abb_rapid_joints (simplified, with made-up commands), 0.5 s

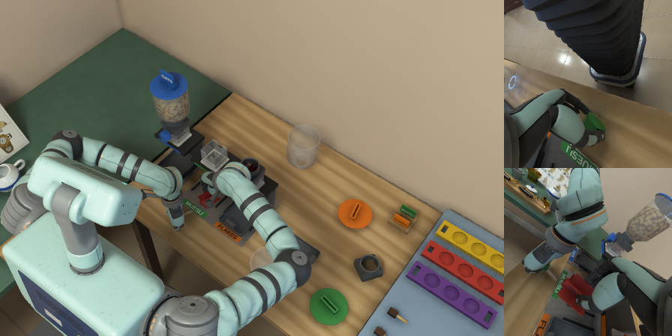R joints 69 29 -62 91 88 -65 17, 477 64 161, -5 4 -100, 32 95 2, 10, tips 12 26 104, 17 48 105, 4 48 105. L joints 60 49 -78 105 90 -77 -28, 402 155 30, 26 39 -88, 40 79 46, 18, tips 14 -18 105, 14 -59 105, 5 -38 53. Torso joints 240. Base. Camera -165 -556 1478, 48 35 -80, 58 -81 -1
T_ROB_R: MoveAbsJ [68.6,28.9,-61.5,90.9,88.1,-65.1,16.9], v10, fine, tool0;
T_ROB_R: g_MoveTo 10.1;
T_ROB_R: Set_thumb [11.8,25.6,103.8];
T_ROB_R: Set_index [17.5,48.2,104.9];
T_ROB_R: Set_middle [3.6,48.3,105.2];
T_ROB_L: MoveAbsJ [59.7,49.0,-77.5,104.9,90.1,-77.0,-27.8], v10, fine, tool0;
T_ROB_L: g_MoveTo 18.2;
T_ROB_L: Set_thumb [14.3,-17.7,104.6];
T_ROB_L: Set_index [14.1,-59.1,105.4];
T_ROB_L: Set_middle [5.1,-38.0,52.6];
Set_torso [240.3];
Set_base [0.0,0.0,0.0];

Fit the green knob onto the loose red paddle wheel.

T_ROB_R: MoveAbsJ [63.0,14.9,-64.3,69.6,75.1,-52.4,11.0], v300, fine, tool0;
T_ROB_R: g_MoveTo 0.0;
T_ROB_R: Set_thumb [14.1,42.6,98.7];
T_ROB_R: Set_index [17.3,35.1,99.0];
T_ROB_R: Set_middle [3.9,41.2,102.1];
T_ROB_L: MoveAbsJ [59.7,49.0,-77.5,105.0,90.2,-77.1,-27.8], v10, fine, tool0;
T_ROB_L: g_MoveTo 2.7;
T_ROB_L: Set_thumb [16.1,-38.1,99.4];
T_ROB_L: Set_index [15.9,-39.6,99.3];
T_ROB_L: Set_middle [5.1,-37.5,52.9];
Set_base [-0.1,0.1,0.0];
